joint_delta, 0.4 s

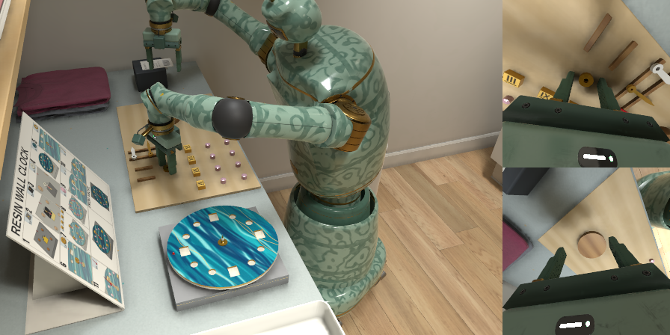R joints 146 62 -102 108 -115 129 -66, 502 -321 163, 1 0 -100, -92 40 -1, 80. L joints 131 11 -112 86 138 -89 117, 570 26 23, -1 1 -100, 39 -92 -1, 44. Torso joints 127. Base. Camera 676 1110 820, -25 -76 -60, -95 31 1

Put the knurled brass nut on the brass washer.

L500501500500500500500458 B500500500
